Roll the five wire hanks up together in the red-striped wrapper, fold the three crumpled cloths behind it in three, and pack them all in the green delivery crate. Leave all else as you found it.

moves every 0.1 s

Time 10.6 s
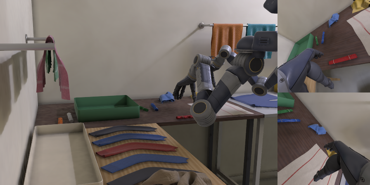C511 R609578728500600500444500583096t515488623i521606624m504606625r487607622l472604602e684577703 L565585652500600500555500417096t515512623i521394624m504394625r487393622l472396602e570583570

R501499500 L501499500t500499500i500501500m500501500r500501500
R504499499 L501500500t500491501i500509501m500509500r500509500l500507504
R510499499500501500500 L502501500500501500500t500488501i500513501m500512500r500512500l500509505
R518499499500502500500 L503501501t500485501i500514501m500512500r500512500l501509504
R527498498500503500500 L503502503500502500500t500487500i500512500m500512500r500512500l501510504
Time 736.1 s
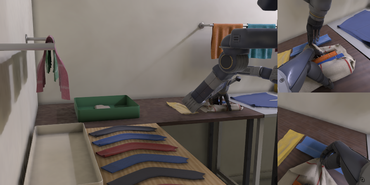C511 R617604751461585464462521590000t516542623i521556625m504553624r487551621l472553609e703558689 L634611716533594511526502403096t515512623i521394624m505394624r488393622l472395602e570584630

R501499498 L501499499m500501501
hold
L501499499m499501501
hold
hold
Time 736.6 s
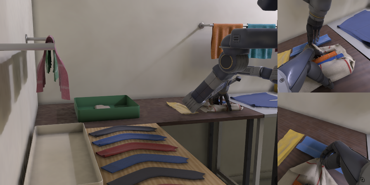C511 R617604750461585464462521590000t516542623i521556625m504553624r487551621l472553609e703558689 L634611716533594511526502403096t515512623i521394624m504394625r488393622l472395602e570584630

L501500498t500496501i500508501r500505500l500503502
L501500497t500488501i500510501r500512500l500509505
R501499499 L501500496t500494501i500506501m500503500r500510500l500508504
L501500496t500495501i500506501m500505500r500508500l500506503
L502500496501500501500t500490502i500509501m500508500r500502500l500499500
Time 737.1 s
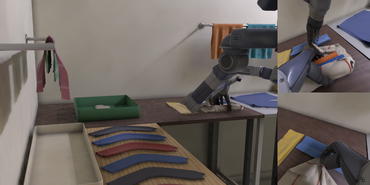C511 R618604751461585464462521590000t516542623i521556625m504553624r487551621l472553609e704558689 L635611715533594511526502403092t516506624i521402625m504397625r487402621l472403606e570584630

L502500496t500488502i500510501r500502500
L502501496t500488502m500504500l500501500
L502501496t500488502i500509501m500503500r500502501
L501500497501500500500t500490501r500503501l500501501
Lm500502500r500502500l500502501e498498501
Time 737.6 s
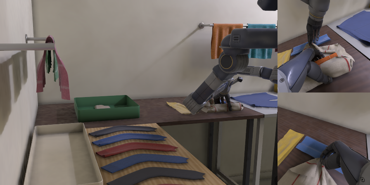C511 R618604751461585464462521590000t516542623i521556625m504553624r487551621l472553609e703558689 L635611714532594512526504403076t516497626i521407626m504404625r488405622l473406607e571585629

Li500507500
Lt500494500m500502500l499500500
Li499506500m500502500r500501500l500501500
Lt499509498i500493500m500501500r500499500l500497499
Lt499511498i500492500m500499500
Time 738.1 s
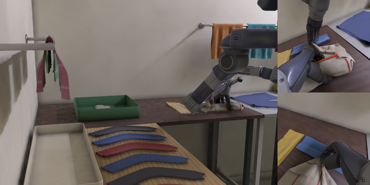C511 R618604751461585464462521590000t516542623i521556625m504553624r487551621l472553609e703558689 L635611714532594512526504403070t515494626i521411626m504406625r488406622l473409609e570585629

Lt500509498i500493499m500499500
Lt500502500i500499500
hold
Lt500498500
hold
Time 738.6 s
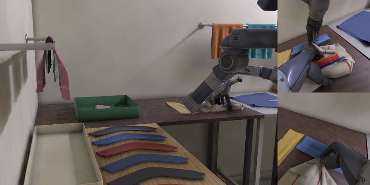C511 R618604751461585464462521590000t516542623i521556625m504553624r487551621l472553609e703558689 L635611714532594512526504403082t515502624i521405626m504405625r487405622l472405607e570585629

Lt500498500
hold
Lt500493501i500503500m500504500r500504500l500504501
L500500498i500504500m500505500r500505500l500504502
Lt500494500i500504500m501500500r500505500
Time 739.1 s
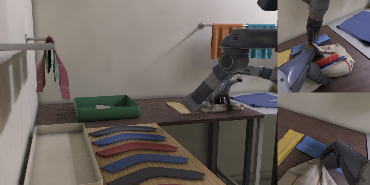C511 R618604751461585464462521590000t516542623i521556625m504553624r487551621l472553609e703558689 L635611714532594512526504403075t515498625i521408626m504408625r488408622l473408608e570585629

L501500498t500496500i500504500m500498500r500505500l500503501
L501500497t500496500i500504500r500499500
Li500501500m500502500r500501500l500503501
L501500497t500493500i500503500m500504500r500501500
L501500497t500493500m500504500r500501500
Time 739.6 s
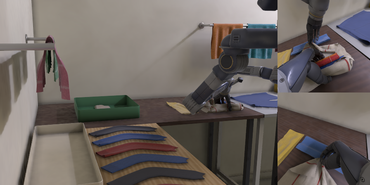C511 R618604751461585464462521590000t516542623i521556625m504553624r487551621l472553609e703558689 L636611713532594512526504403070t515494624i521410625m504408625r487410621l473411609e570585628

Lt500493500i500505500m500504500r500501500l500501500
L501500498t500493500i500506500m500504500r500501500
Lt500491500i500507500m500505500
Lr500502500l500501500
hold
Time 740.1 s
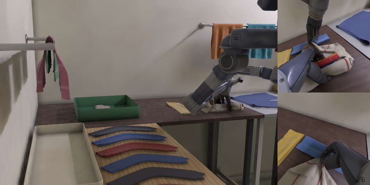C511 R618604751461585464462521590000t516542623i521556625m504553624r487551621l472553609e703558689 L636611712532594512526504403065t515491625i521412625m504411625r488411621l473411609e570585628

Lt501491499i500507500
Lr500502500l500502500
R500500500
R499500500501500499500 Lt500492500
R498500501501500497500 Lt500494500i500505500l500502501
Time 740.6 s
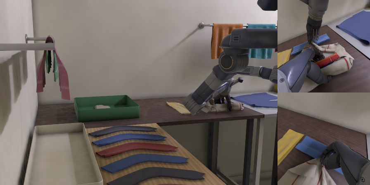C511 R617604751461585464462521590000t516542623i521556625m504553624r487551621l472553609e703558689 L636611712532594513526504403064t515491624i521412625m504411625r488412621l473412609e570585628

R498500501501500496500 Lt500496500i500504500
R497502502501500495500 Lt500496500
R497502503501500494500 Lt500497500i500503500l499500500
R497501502501500494500 Lt500497500
R497501501501500495500 Lt500498500
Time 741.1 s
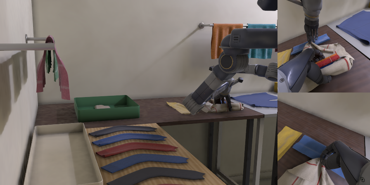C511 R616606753471589465465524591000t516542623i521556625m504553624r487551621l472553609e697554690 L636611712532594512526504403065t515492624i521413625m504412625r488412621l472413609e570585628

R498501501 Li500502500
R499500501500500498500 Lm500502499l501500500
hold
Lm500501500
hold
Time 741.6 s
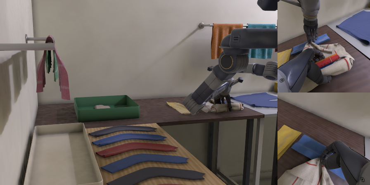C511 R615606753473590465465524591000t516542623i521556625m504553624r487551621l472553609e693552690 L636611712532594512526504403065t515493624i521413625m504412625r488412621l473412609e570585628

hold
Lt500498500
Rt501508497i499494498m501500500r500502500l500501500
R500498500t500498500i500501500m500505501r500508501l499507501
R500498501t499488501i500508500m500511501r500514500l500513501
R500498501t499485502i500511500m500512501r500510499l500511500
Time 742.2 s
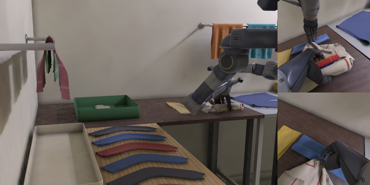C511 R615606754473590465465524591010t515536623i521560625m504561625r487561622l472562610e693552690 L636611712532594512526504403066t515493624i521413625m504412625r488412621l473412609e570585628

R500498501r500509500
R500497501l500506499
hold
Rr500501500
hold
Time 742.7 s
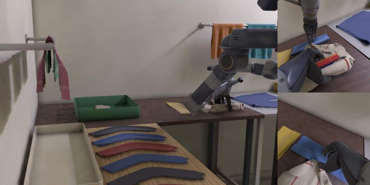C511 R615605755473590465465524591025t515527625i521567625m504567626r487567622l472570609e691551690 L636611712532594512526504403066t515493624i521413625m504412625r488412621l473412609e570585628

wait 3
R501498499
R502496500501500501500
R503494501
R504493502502501502500
R506490502503501503500
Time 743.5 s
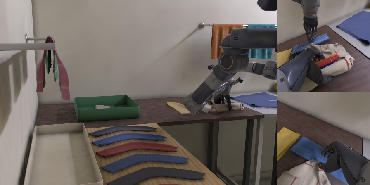C511 R616603756471590467465522591025t515527625i521567625m504567626r487567622l472570609e694551690 L636611712532594512526504403066t515493624i521413625m504412625r488412621l473412609e570585628

R507488502503500503500
R509487502504500503500
R512486502505500504500
R516485501506500504500
R518484500507500505500
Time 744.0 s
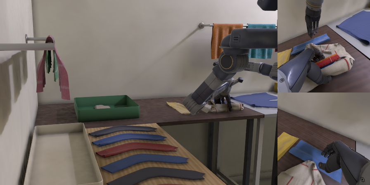C511 R621597758465590475464512593025t515527625i521567625m504567626r487567622l472570609e705554691 L636611712532594512526504403066t515493624i521413625m504412625r488412621l473412609e570585628

R517484499507501505500e528505498
R515487499506500504500
R510490499504500503500
R506494499503500502500
R503497499
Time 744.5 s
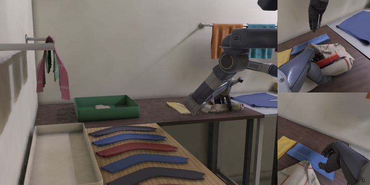C511 R627591758459590484465501594025t515527625i521567625m504567626r487567622l472570609e716556689 L636611712532594512526504403066t515493624i521413625m504412625r488412621l473412609e570585628

hold
hold
L500498499t500498500i500501500
L500497499500500501500t500501500i500499500m500499500r500498500l500497500
L499497499501500501500t500504500i500497500m500497500r500496500l500498500
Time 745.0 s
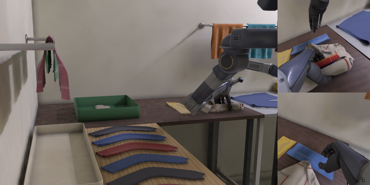C511 R628590758459590485464500593025t515527625i521567625m504567626r487567622l472570609e717557689 L636611712531594512526504403066t515493624i521412625m504412625r488412621l473411609e570585628

L499496499502500502500t500504500i500496500l500496499
L500495497505500503500t500504500l500497499
L502494495508499505500
L502494494509499505500
L502495494509500505500
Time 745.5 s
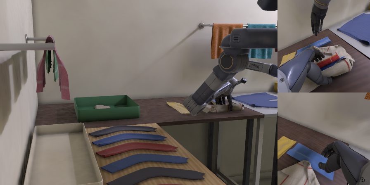C511 R628590758459590484464500593025t515527625i521567625m504567626r487567622l472570609e717557689 L636609711526594521526514404074t515498624i522409625m504409625r488408621l473407608e571587626

L502495495509499505500t500499500
L502495495509499505500e501503497
L502496493507499505500e500502498
L502497492505499505500e502503497
L503498491504499504500
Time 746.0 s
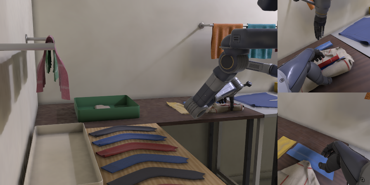C511 R628590758459590484464500593025t515527625i521567625m504567626r487567622l472570609e717557689 L636607709516592535525531408075t515498624i521409625m504409625r488408621l473407608e572589623

L503498491504499504500t500499501
L502498491504499504500
L503499491503499504500
L503500491502499503500
L503500491500499502500t500500499
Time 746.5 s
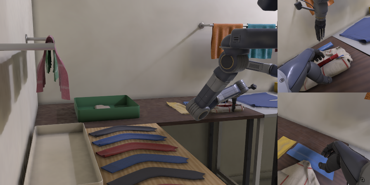C511 R628590758459590484464500593025t515527625i521567625m504567626r487567622l472570609e717557689 L638606704508591542524539411074t515498625i521409625m504409625r488408621l473407608e574591621

L502501491499499502500
L502501491499500502500
L502501492499500501500
L502500493499500500500
L502500493499500500500
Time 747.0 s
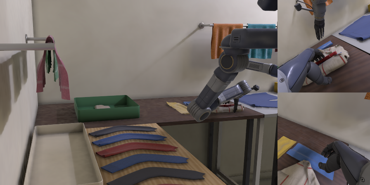C511 R628590758459590484464500593025t515527625i521567625m504567626r487567622l472570609e717557689 L639607700506591540524538410074t515498624i521409625m504409625r488408621l473407608e575592620

L501500493498500500500
L501500494e499499501
L501500494e499499501
L501500496
hold
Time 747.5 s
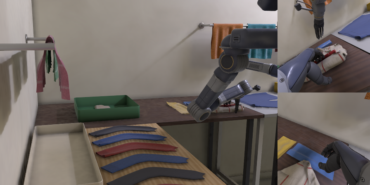C511 R628591758459590484464500593025t515527625i521567625m504567626r487567622l472570609e717557689 L640607698506592538523536410074t515498624i521409625m504409625r488408621l473407608e575593620

hold
hold
R506497497501501500500t500492500i500507500m500508500r500508500l500507500 L494493504499500498500t500507500i500493500m500493500r500493500l499494497
R512495495503502501500t500484500i500516500m500516500r500515500l500515500 L489486508499500497500t500515499i500487500m500485500r500488500l499489495
R514495494503502501500t501477499i500522500m500521500r500521500l500519500 L488484510499501497500
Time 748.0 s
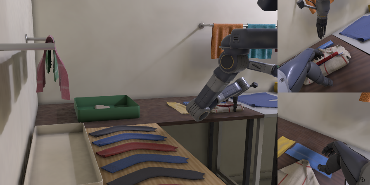C511 R630590758458590487466498594040t514519625i521575625m504575626r487575622l472578609e720558688 L637604700508592537524535409089t515505624i522400625m504401626r487401622l473403606e574592620

R513495494503502501500t501475499i500525500m500521500r500518501l500520497 L489484511499501497500i499494499r500493500
R513495494503502501500t500476498i500521499m500524499r500525500l500517494 L488484511499501497500r500495500l500496498
R513496494503502501500i500512499r500518499 L487484510500501497500m500499500r500497500e489490506
R513495495504502501500i500507499l500507496 L487484510500501497500i500499500e489490506
R512495494504503501500m500503500 L487484511499501497500
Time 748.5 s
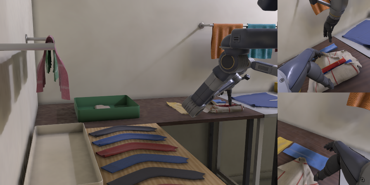C511 R637587755456590494470491595096t515488623i521604625m504606625r487606622l472601604e728561685 L631596706514592536524532408096t515513623i521395624m504394625r487393621l472395602e569587623

R508499493503503501500e511504494 L486489514500501497500
R503502492504502501500 L484495517502500497500
R500503492505502501500 L483498517502500497500
R500504492504503501500 L483498517502500497500
R500503491504503501500 L483498518502499497500
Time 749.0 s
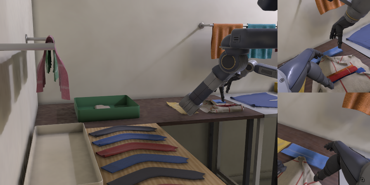C511 R639588752454589504476483595096t515488623i521606624m504607625r487607621l473602604e733566681 L622592716520590538526532409096t515513623i521396625m504394625r487393621l472395602e565585622

R501503491504503501500 L483497518502499497500e493494500
R501504492505503501500 L484497518502500497500e492494500
R500504492505502501500 L484498518503500497500e493495500
R500503492504502501500 L483498517502500497500
R501503492504503501500 L484499517502500497500
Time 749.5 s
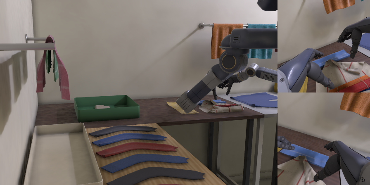C511 R640590748452587514481474595096t515488623i521606624m504607625r487607621l473602604e734572676 L613591726525588541528534410096t515513623i521396625m504394625r487393621l472395602e561582623

R499508490504503501500 L488504515502499498500
R497513488504503501500 L492511512502499499500
R497514488503503501500e497515488 L494514511502499499500
R497514489503503500500 L493514511502499499500
R497514489503503500500 L493514511503499499500
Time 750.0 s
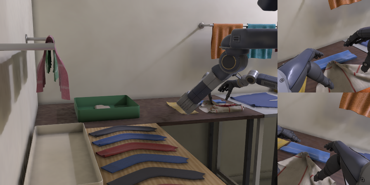C511 R638597743453585523487468594096t515488623i521606624m504607625r487607621l473602603e733581668 L608597734527586544531536412096t515513623i521396625m504394625r487393621l472395602e562583622

R497515489503502500500 L494514510
R498513493 L496512507
R499511496500501500500 L498510503501499500500
R500510498 L500509501
R500510498 L500509501e501500500
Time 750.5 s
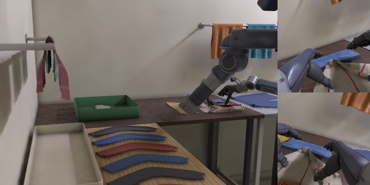C511 R638604741453584525489466593096t515488623i521606624m504607625r487607621l472602603e731587663 L606604737527585546532538413096t515513623i521396625m504394625r487393621l472395602e565586621

R501511498 L500509501
R500510499 L500509500
R500505499
L500501500
hold
hold
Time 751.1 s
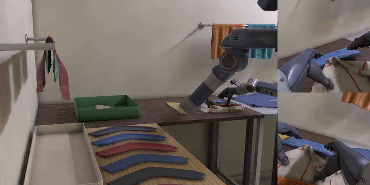C511 R638608740453585525489466593096t515488623i521606624m504607625r487607621l472603603e730588661 L606607737527585546532538413096t515513623i521396625m504394625r487393621l472395602e565586621

Lt500499500
hold
hold
hold
R502499503501500500500 L499499503
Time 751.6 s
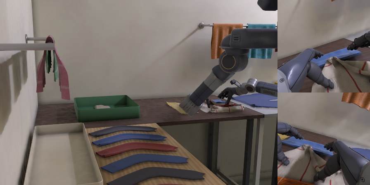C511 R638608740453585525489466593096t515488623i521606624m504607625r487607621l472603603e730588661 L606607737527585546532537413096t515512623i521396625m504394625r487393621l472395602e565586621

R504499506502501500500 L497499506501500500500
R505499507502501501500 L497499507
R504499507502501501500 L497499507501500501500
R504499508502502500500 L497499508502500501500
R504499507 L497499508
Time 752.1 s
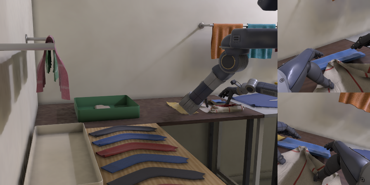C511 R640607745453583529491463592096t515488623i521606624m504607625r487607621l472603603e730588661 L604607742526584548531539414096t516512623i521396625m504394625r487393621l472395602e565584624

R504499507502501500500 L497499507501500500500
R505499508502501500500e502497504 L496499507
R505499509502501500500 L495499508501500500500
R506498512 L494498509
R506498513 L493498509
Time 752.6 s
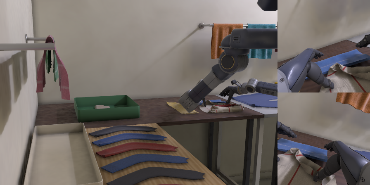C511 R643607751454583532493461592096t515487623i521606624m504607625r487607621l472603603e731587663 L602606747526584549531540414096t515512623i521396625m504394625r487393621l472395602e565582627

R506498513 L492498509
R506498513501500500500 L493498508
R505498512502500500500 L493497508
R503498507
L499498501
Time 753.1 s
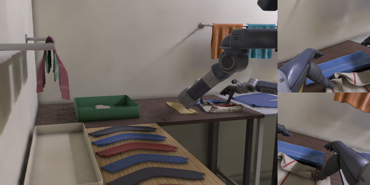C511 R645606757454582533492459591096t515488623i521606624m504607625r487607621l472603603e731584666 L598606751526583549531540414096t515512623i521396625m504394625r487393621l472395602e564579630

hold
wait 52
R501499500 L500499499t500498501i500501500m500501500r500501500l500501501
R502499504 L499495499t500485502i500509501m500509500r500510500l500507504e496493503
R502499508500500499500 L499491498499500500500t500483502i500511501m500512500r500512500l500509505e493491504
R502498509 L499490498t500487500i500509499m500512500r500512500l500510505
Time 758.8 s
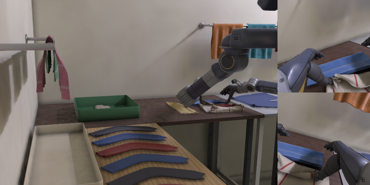C511 R645606759454582533492459591096t515488623i521606624m504607625r487607621l472603603e731583667 L598604751526584548532540414081t515500625i521405626m504402625r487402622l472401605e562577631

R503498509500501499500 L499490498498500500500t500491499i500508499m500512500r500512500l500510504
R503498509 L498489499t500490500i500510500m500512500r500512500l500511502
R503499509501501498500 L497489497498501499500t500494500i500511500m500512500r500511500l500508501
R503497509 L493486491497501499500t500495500i500505500m500505500r500505500l500505500
R504496509500500498500e500489510 L488484484495501500500t500501500i501500500m500500499r500504500l500504500
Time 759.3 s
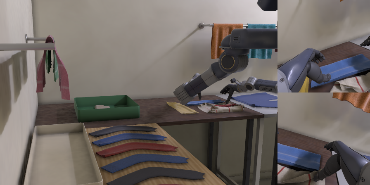C511 R647606764457583534493459591096t515488623i521606624m504607625r487607621l472603603e731580671 L596598749527585545531536412053t515488624i521419625m504419625r488419622l473416609e558573631

R504495508e501488510 L486483481495501500500t500496500i500501500m500501500r500505500l500506500
R504495508500501499500e499491508 L486482480495501499500t500498500i500502500m500502500r500501500l500501500
R504495508500501499500e498493507 L487482480494501499500t500497500m500501500
R504495509500501499500e499492508 L487484480494501500500t499500500i501500500
R504496509501500499500 L489489478495502500500t500501500i500501500m500501500
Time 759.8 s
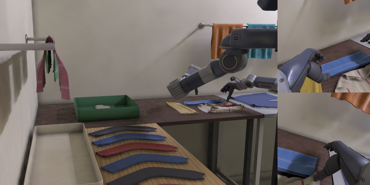C511 R649603770459585534492460591096t515488623i521606624m504607625r487607621l472603603e731575675 L589589738528589535530527408050t515485624i521420626m504420625r487420622l473419609e549566626

R503496509501499499500 L491494476496503499500t500501500
R502495509500498500500 L492497475496503499500e489495483
R502495509 L492498475496502499500e490495483
R502496509500499500500 L492497475496502499500e491496482
R502496508500499500500 L492498477496502499500
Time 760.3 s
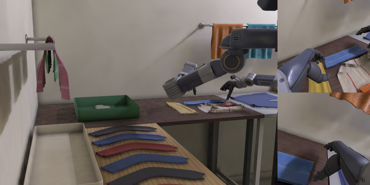C511 R650602775459585533490460591096t515488623i521606624m504607625r487607621l472603603e731570679 L584588725531591527526519406050t515486624i521421626m504421625r487420622l473418609e543564616

R502496505 L495498486
hold
L501499499
hold
hold
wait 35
